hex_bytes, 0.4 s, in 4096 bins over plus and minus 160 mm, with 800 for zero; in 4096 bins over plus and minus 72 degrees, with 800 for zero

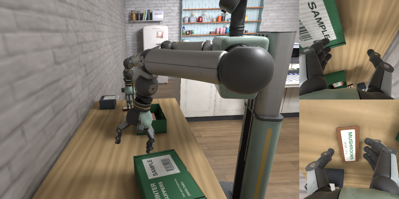R -157 501 1306, 0 100 1, 21 1 -98, 78, tips 0 -50 145, 23 46 146, 0 46 147, -23 46 147. L -70 387 605, -24 97 5, -97 -24 0, 97, tips 0 59 145, 23 -57 147, 0 -56 147, -23 -57 147. Base. Camera 541, -1 34 94, 100 3 0

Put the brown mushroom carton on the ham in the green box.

7F68048FB80080080069C8008278008007DA8008007D98008007D98008017FA7FA800800800384800800800800800800800800800800800800800800800
